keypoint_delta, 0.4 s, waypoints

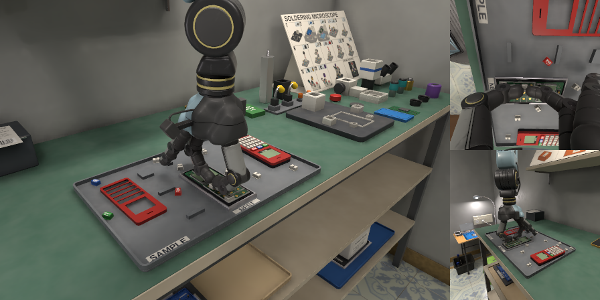R -20 320 508, -3 100 4, -66 -5 75, 3, tips 0 -15 158, 30 118 163, 0 11 160, -30 118 162. Camera 345, 0 44 90, 100 0 0

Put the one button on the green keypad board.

R500504500497500503503500497t500500500i500501499m500499500r500501499
